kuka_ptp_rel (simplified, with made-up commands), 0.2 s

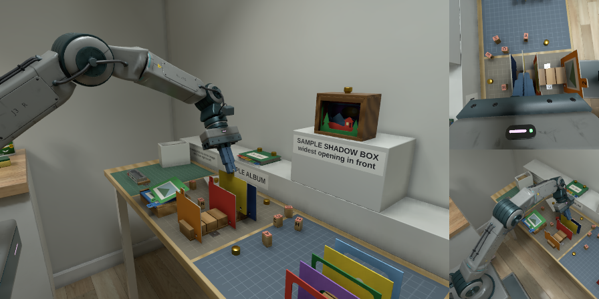R joints -5 49 11 65 -40 76 -69, 703 10 154, 4 -50 -86, -100 -8 0, 1. Torso joints 474. Base. Camera 317 -604 408, 49 83 -26, 86 -52 -2

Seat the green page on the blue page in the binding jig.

PTP_REL {A1 -0.08, A2 -0.31, A3 -0.03, A4 0.99, A5 -0.04, A6 -0.49, A7 0.52}
GRIP(0.0)
